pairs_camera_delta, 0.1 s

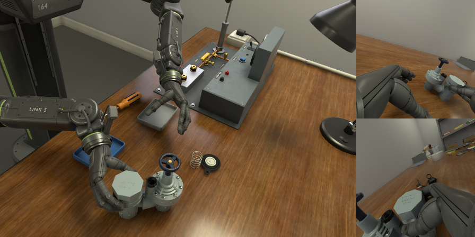R -104 153 543, 78 62 8, -38 58 -72, 57, tips 13 5 104, 18 74 105, 3 75 105, -10 74 102, -23 79 90. L -36 5 676, -50 82 -29, -85 -42 30, 81, tips 13 10 103, 18 -89 104, 3 -90 105, -11 -90 102, -24 -88 86. Camera 566, 12 -73 -67

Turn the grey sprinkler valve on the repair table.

R: position x=+0 y=+0 z=+0 grip=-16 thumb thumb_x=+0 thumb_y=+6 thumb_z=+0 index index_x=+0 index_y=-2 index_z=+1 middle middle_x=+0 middle_y=-3 middle_z=+0 ring ring_x=+0 ring_y=-5 ring_z=+0 little little_x=+0 little_y=-9 little_z=+2
